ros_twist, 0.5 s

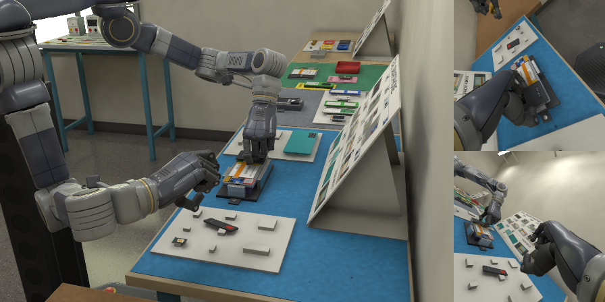R 477 -211 121, 43 64 -64, 36 53 77, 18, tips 17 24 107, 17 70 108, 6 44 74, -10 40 66, -22 39 59. L 478 102 38, -4 12 -99, -2 99 12, 29, tips 16 -16 108, 16 -77 108, 6 -45 64, -9 -41 59, -20 -40 54. Base. Camera 749 -922 528, -29 87 -40, 95 30 -4

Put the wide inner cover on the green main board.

right_twist: {linear: {x: 0.000, y: 0.000, z: 0.000}, angular: {x: 0.00, y: 0.00, z: 0.00}}
right_gripper: {position: 0.018}
right_thumb: {thumb_x: 0.000, thumb_y: 0.000, thumb_z: 0.000}
right_index: {index_x: 0.000, index_y: 0.000, index_z: 0.000}
right_middle: {middle_x: 0.000, middle_y: 0.000, middle_z: 0.000}
right_ring: {ring_x: 0.000, ring_y: 0.000, ring_z: 0.000}
right_little: {little_x: 0.000, little_y: 0.000, little_z: 0.000}
left_twist: {linear: {x: 0.000, y: 0.000, z: 0.000}, angular: {x: 0.00, y: 0.00, z: 0.00}}
left_gripper: {position: 0.034}
left_thumb: {thumb_x: -0.003, thumb_y: 0.015, thumb_z: 0.005}
left_index: {index_x: -0.003, index_y: -0.013, index_z: 0.006}
left_middle: {middle_x: 0.000, middle_y: 0.000, middle_z: 0.000}
left_ring: {ring_x: 0.000, ring_y: 0.000, ring_z: 0.000}
left_little: {little_x: 0.000, little_y: 0.000, little_z: 0.000}
cmd_vel: {linear: {x: 0.000, y: 0.000}, angular: {z: 0.000}}
